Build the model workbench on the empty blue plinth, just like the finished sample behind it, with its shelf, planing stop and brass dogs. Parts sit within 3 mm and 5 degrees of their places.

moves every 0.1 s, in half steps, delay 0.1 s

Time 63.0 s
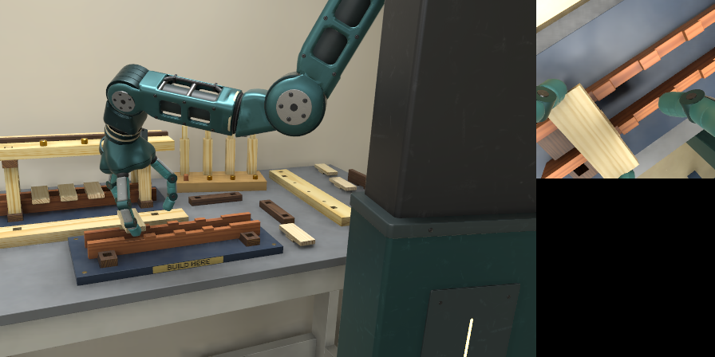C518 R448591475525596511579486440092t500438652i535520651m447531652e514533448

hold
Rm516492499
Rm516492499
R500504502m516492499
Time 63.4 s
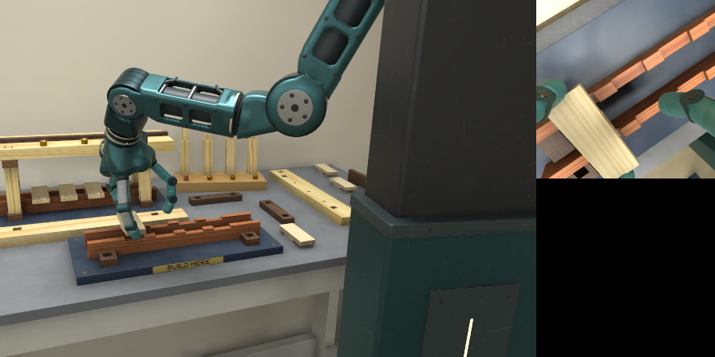C518 R448591475524596511580487441092t500438652i535520651m447531652e514533448

R500508502m516492499
R500508502m516492499
R500506500m516493499
Rm516493499
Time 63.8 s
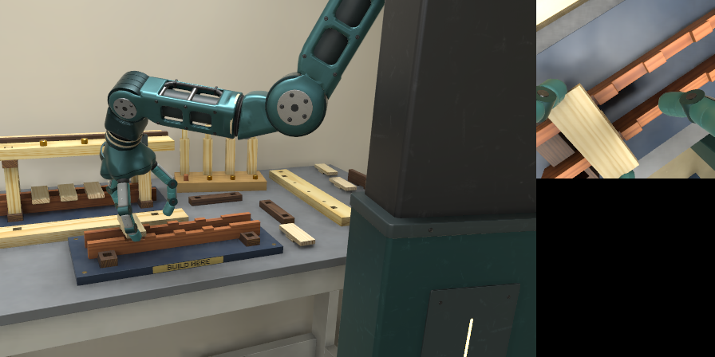C518 R448593475524596511580487441092t500438652i535520651m447531652e514533448

R500502500m516493499
R500504500m516493499
Rm516493499
R500506500m516493499
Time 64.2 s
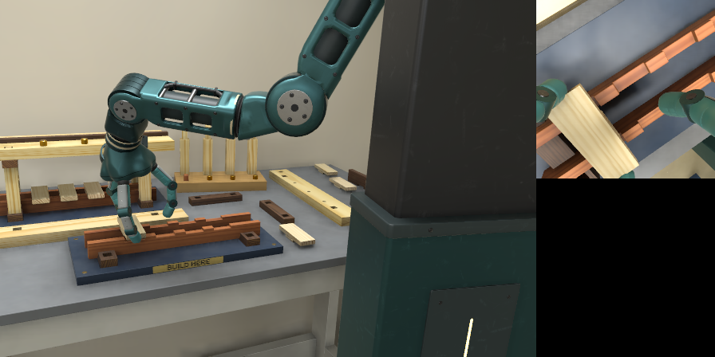C518 R448593475524596511580487441092t500438652i535520651m447531652e514533448

R502506500m516493500
R502506500m516493500
R500506500m516493500
Rm516493499
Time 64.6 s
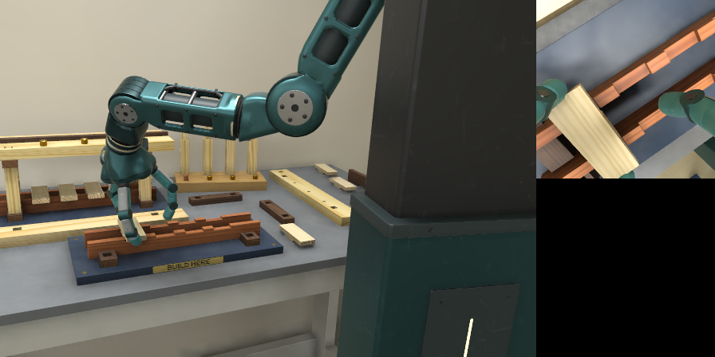C518 R448595475524596511580487441092t500438652i535520651m447531652e514533448

R500504500m516493499
R500504500m516493499
R500504500m516493499
R500502500m516493500
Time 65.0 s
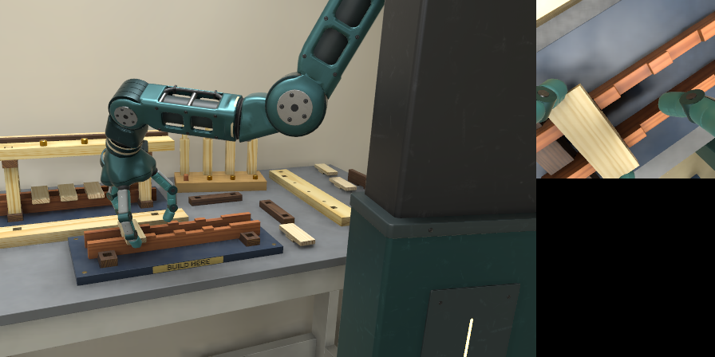C518 R448596475524596511580487441092t500438652i535520651m447531652e514533448

Rm516493500
Rm517493500
Rm517493500
Rt500510501m514494500
Rt500504500m506498500
Rt500499500m499500500
Rt500499500i501501500
Rt500498500i502501500m499501500
Rt500498500i503502500m498501500
Rt500496500i505503500m496502500
Rt500493500i514508501m492504501
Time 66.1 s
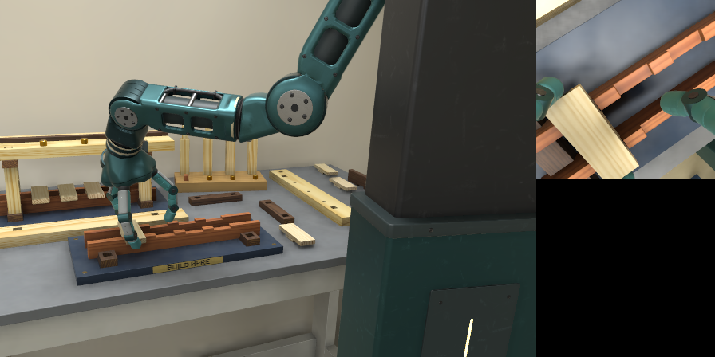C518 R448596475524596511580487441099t500434652i537521651m444533652e514533448

Rt500496500i518511501m495503500
Rt500501500i516509500m499501500
Rt500504500i510506500m503498500
Rm504498500
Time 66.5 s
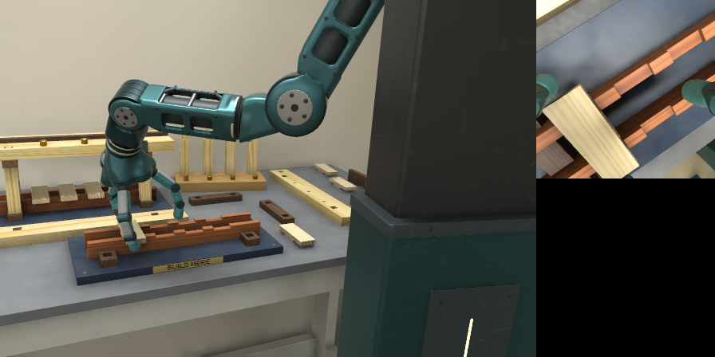C518 R448596475524596511580487441117t500432652i555532652m440535652e514533448

Rt500502500
hold
hold
R500486500
R500472500
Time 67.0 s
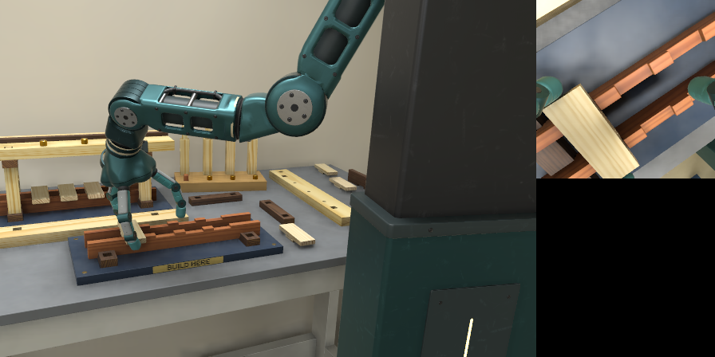C518 R448594475524596511580487441116t500434652i557533652m442533652e514533448

R500458500
R502450500
R502454500
R500468500
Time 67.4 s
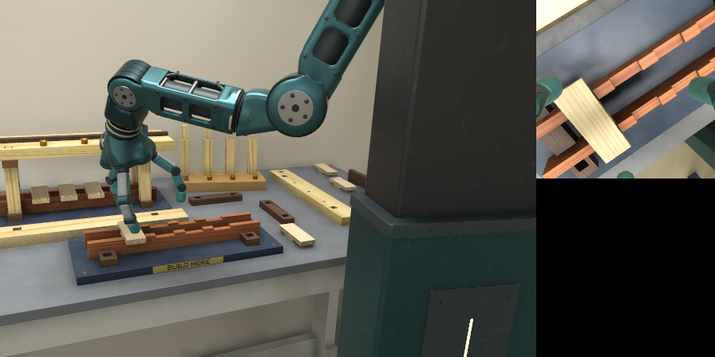C518 R448585475524596511580487441116t500434652i557533652m442533652e514533448

R500484500
hold
hold
hold
B500500497
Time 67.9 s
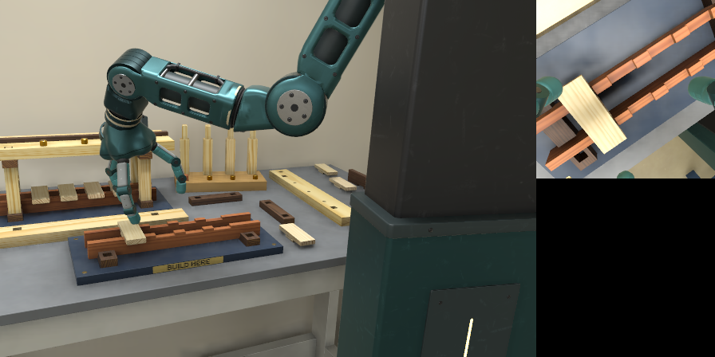C518 R448583475524596511580487441116t500434652i557533652m442533652e514533448

B500500487
B500500473
R500500502500502500500 B500500458
B500500446
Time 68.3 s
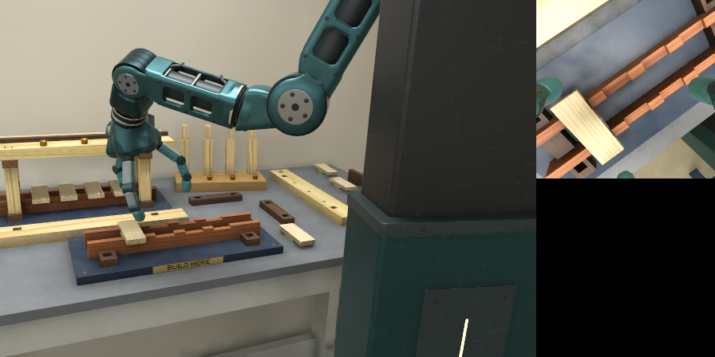C518 R452584482525596510575487435116t500434652i557533652m442533652e515533451

R503500504 B500500436
B500500430
B500500425
B500500422
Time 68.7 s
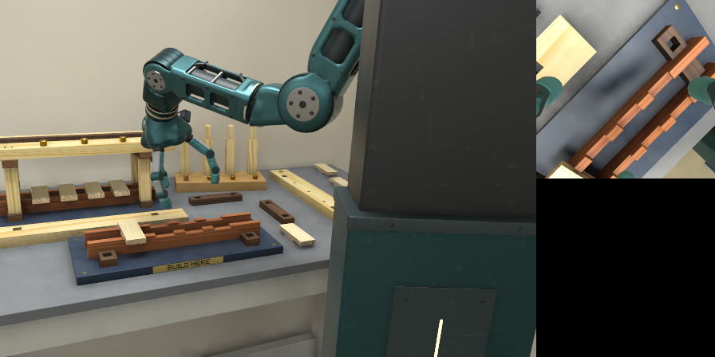C518 R466584501526596504561487422116t500434652i557533652m442533652e521533458

B500500423
B500500427
B500500434
B500500443
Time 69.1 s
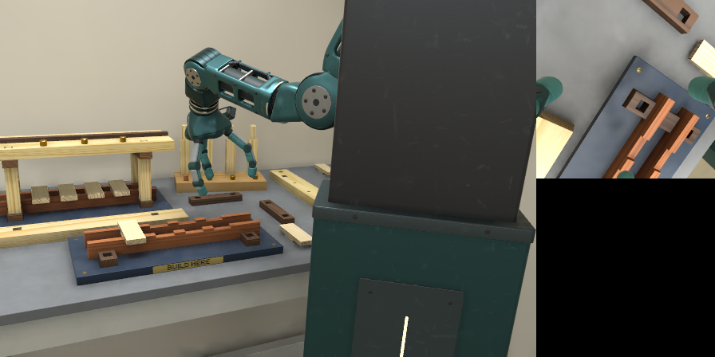C518 R486584519527596498541487410116t500434652i557533652m442533652e529533464

B500500455
B500500468
R497500500 B500500483
B504500491
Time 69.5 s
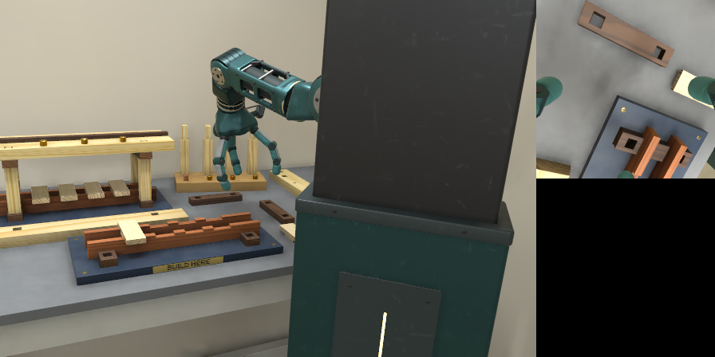C518 R494584524526596496533487407116t500434652i557533652m442533652e534533466

R497498500 B516500486
B532499472
R504502507 B546498459
B553498453
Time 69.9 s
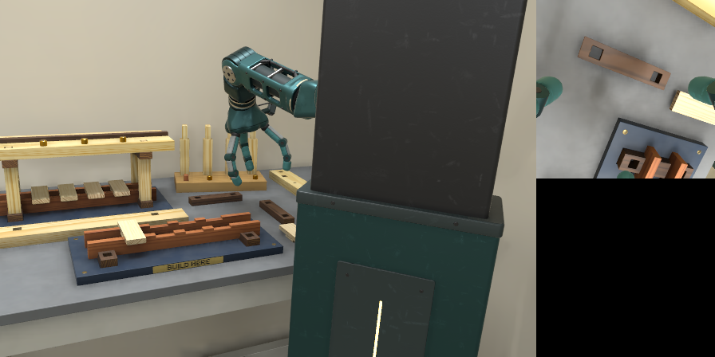C518 R508583542526596494525487404116t500434652i557533652m442533652e541533478

B553498454
R504500501 B546498460
B533499471
B516500487
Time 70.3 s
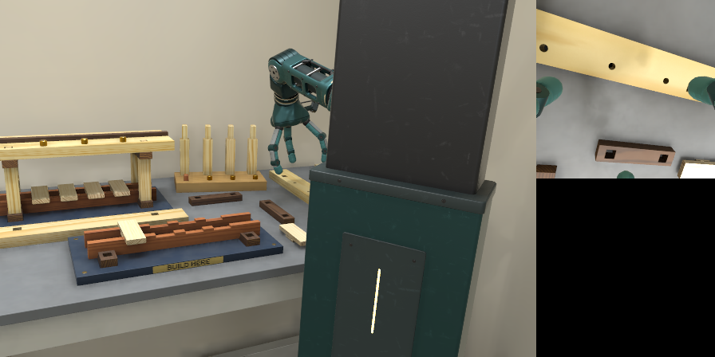C518 R528584562525596490515486402116t500434652i557533652m442533652e555533497

R490496490
hold
R495498496
hold
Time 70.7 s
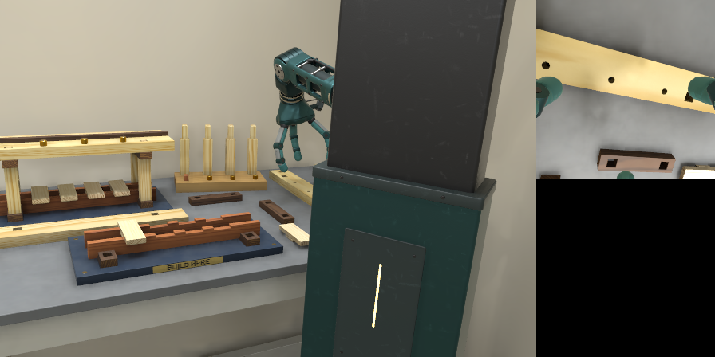C518 R527583561525596491515487402116t500434652i557533652m442533652e556533497

hold
hold
hold
hold
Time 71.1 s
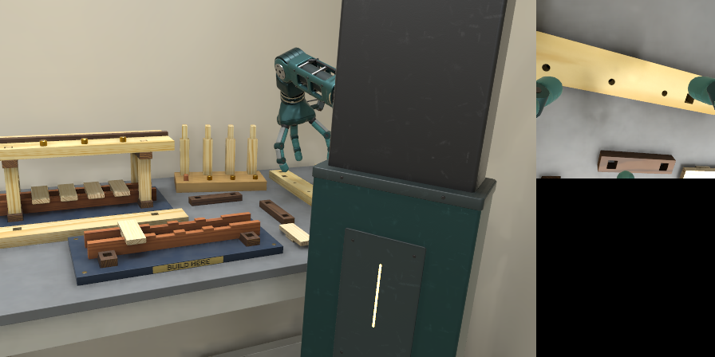C518 R528583562525596491515487402116t500434652i557533652m442533652e556533497

hold
hold
E505500
E523502
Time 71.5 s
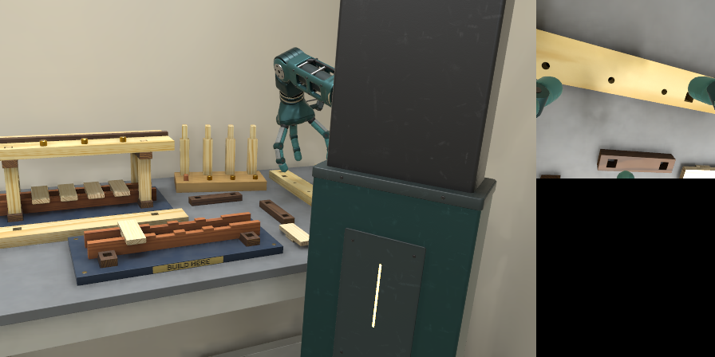C518 R528583562525596491515487402116t500434652i557533652m442533652e556533497

E552505
E585508
E616511
E640512
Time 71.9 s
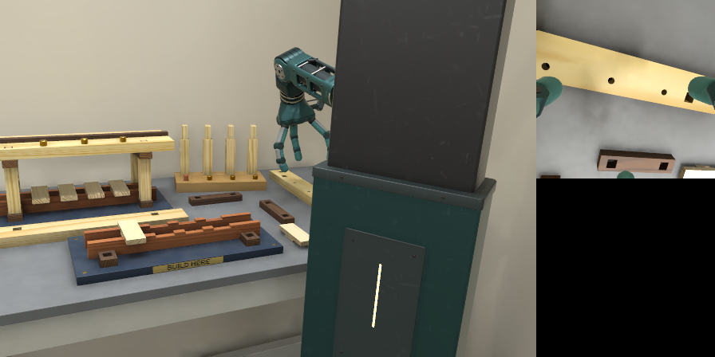C518 R528583562525596491515487402116t500434652i557533652m442533652e556533497

E655514
E658514
E651514
E635512
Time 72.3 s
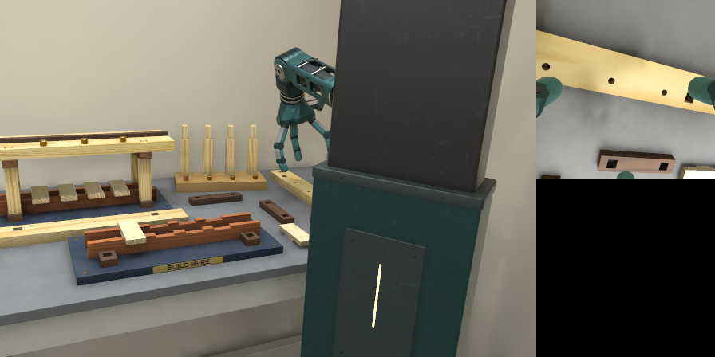C518 R528583562525596491515487402116t500434652i557533652m442533652e556533497

E609510
E575507
hold
hold
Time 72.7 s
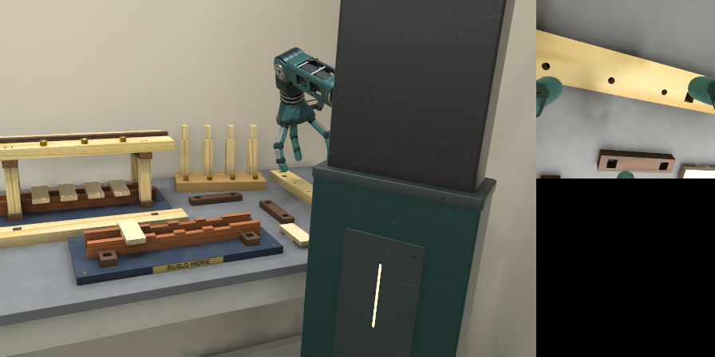C518 R528583562525596491515487402116t500434652i557533652m442533652e556533497

hold
hold
hold
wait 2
R512504512502504505500t500497500i503502500m498501500
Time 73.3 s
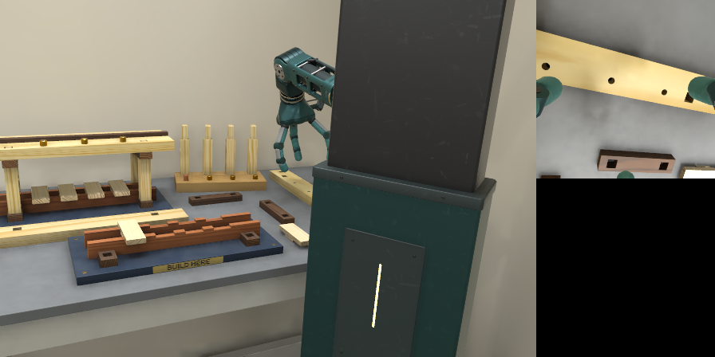C518 R528583562525596491515487402116t500434652i557533652m442533652e556533497

R525512527501508512500
R543520549501516521500i502501500
R556528567503522530500
R570534580502526537500
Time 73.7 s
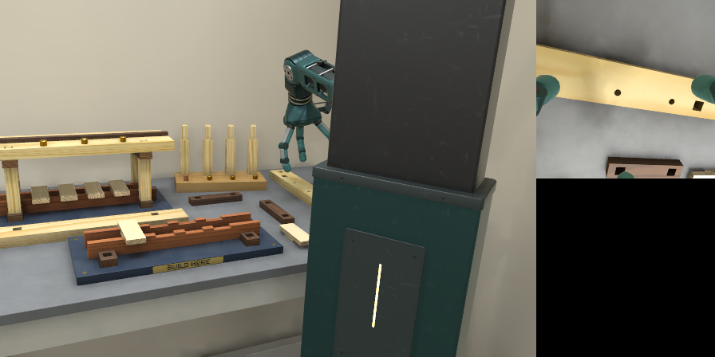C518 R534586569514599490508489401120t500431652i559534653m441534652e561533501

R576536587501528538500
R571534583501528536500
R561530572498524532500
R544522552499516524500
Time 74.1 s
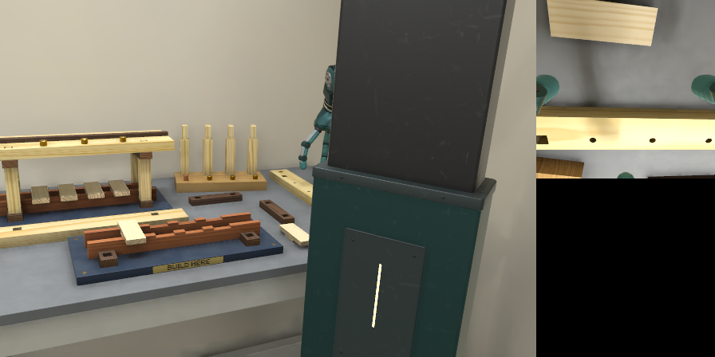C518 R548594586486599490491489401121t500431652i559534653m441534652e569529512

R530514534499512515500
R515506516
hold
hold
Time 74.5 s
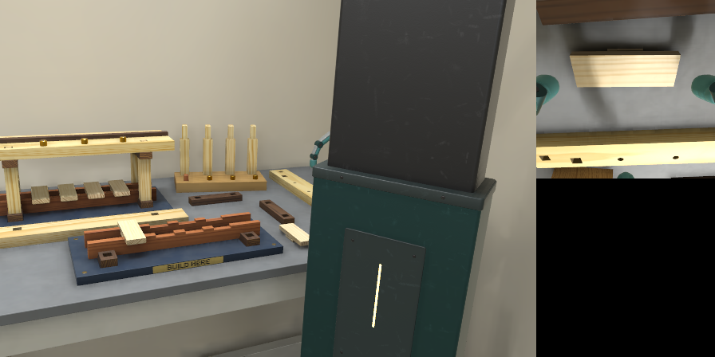C518 R553596592476596490486486402121t500431652i559534653m441534652e572526516

hold
R499518497502500501500
R499536497
R499542497
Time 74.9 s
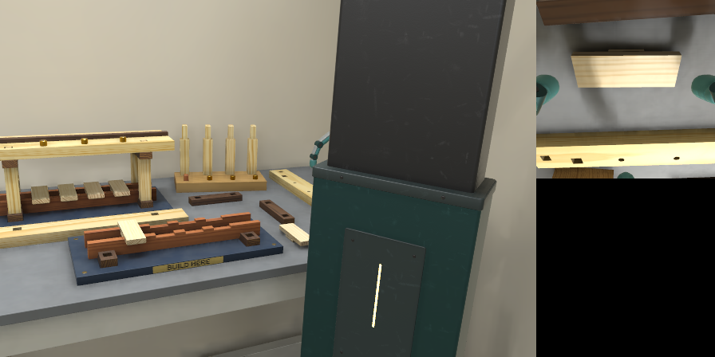C518 R552599592476597491486487402121t500431652i559534653m441534652e572526516

R499534502t500505500i498499500m503498500
R498522499t500511500i493496500m508495500
Rt500513500i490494500m511493500
Ri490494500m511494500
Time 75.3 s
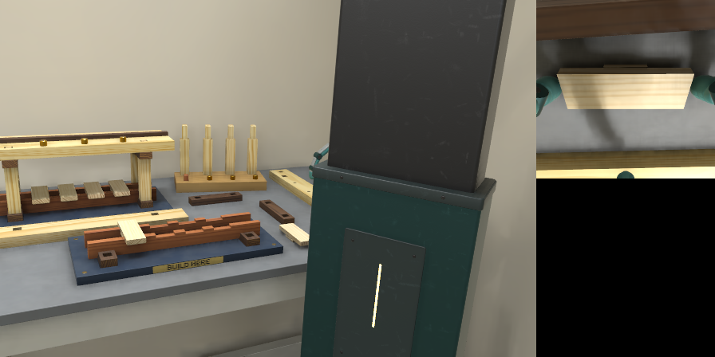C518 R552605592476597491486487402110t500438652i556532652m446531652e571525518

Rt500495500i499500500m505497500
Rt500499501i495497501m502499501
Rt500504501i490494501m505497501
Rt500510501i488493501m509495500
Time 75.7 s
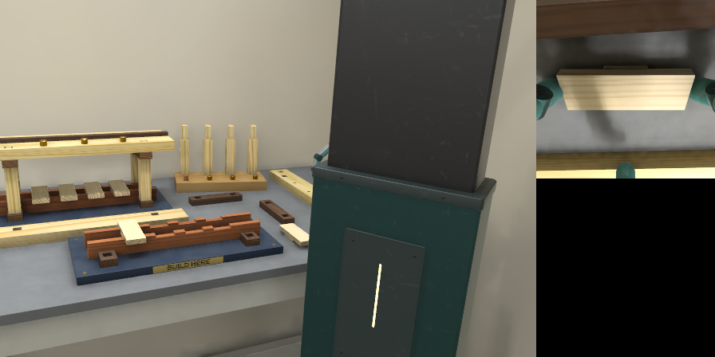C518 R552605592476597491486487402104t500436652i554531653m453527652e571525518

Ri490494500
Rt500515499i486491499m510495498
Ri486491499
Rt500512499i486491499
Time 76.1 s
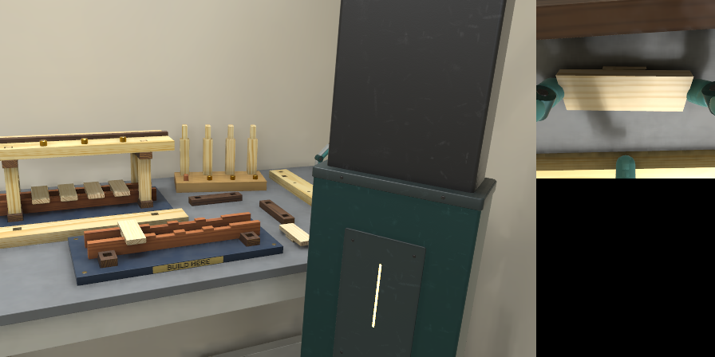C518 R552605592476597491486487402093t500439652i554531653m464521651e571525518

Rt500511500i485490499m501499500
R502496501i485490499
R500482500i485490499
R498466495500502500500i485490499
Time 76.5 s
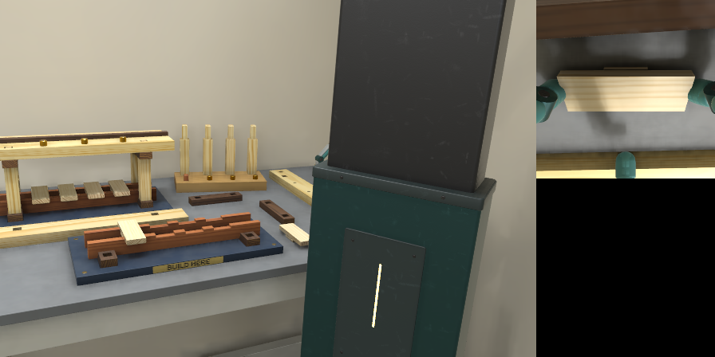C518 R552604592476597491486487402092t500438652i554531652m465520651e571525517

R488448479501514498500i486490500
R479436461501528498500i486490500
R471434444499540497500i486489500
R469440441499542497500i486489500
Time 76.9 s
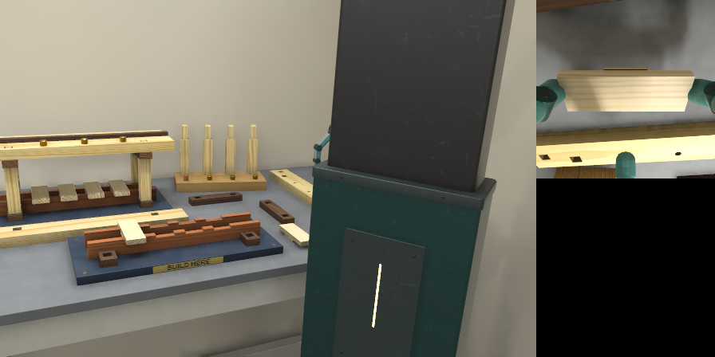C518 R549593587476597495473488405092t500438652i554531652m465520651e570532506

R474454452499534497500i486489500
R482470469500524500500i486489500
R491486487i486489500
R498498495497504501500i486489500
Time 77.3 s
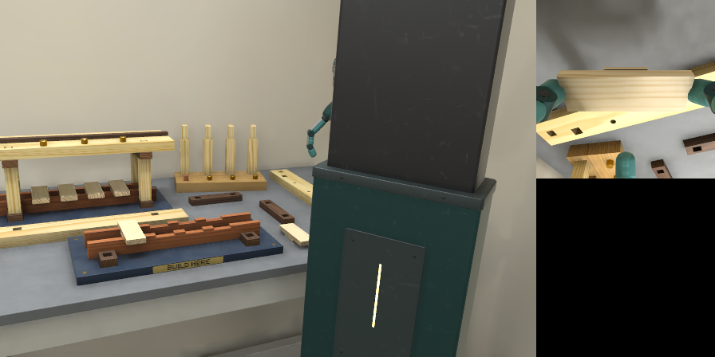C518 R545584578476597501452489413092t500438652i554531652m465520651e568535499

R500500500i486489500
Ri486489500
Ri486488500
Ri486488500
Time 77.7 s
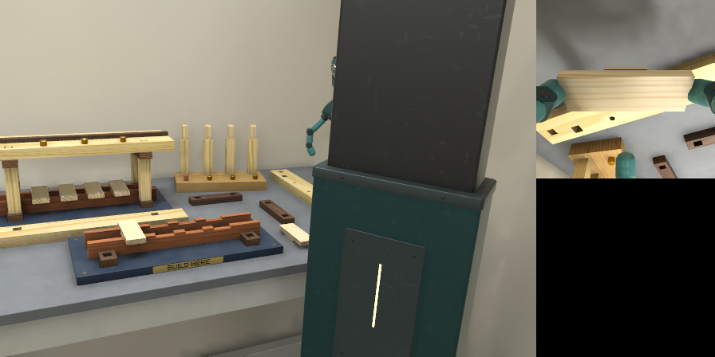C518 R545584578476597500452488413092t500438652i554531652m465520651e568534500

Ri486488500 B500500503
Ri486488500 B500500512
Ri486488500 B500500525
R498500499i486488500 B500500539
